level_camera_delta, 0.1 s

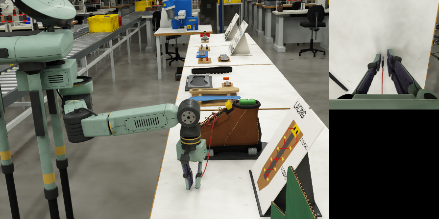R 64 624 1228, 4 99 10, -94 0 34, 16. Base. Camera 647, -1 29 96, 100 5 0

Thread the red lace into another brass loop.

R501476514500492499518 B500500500
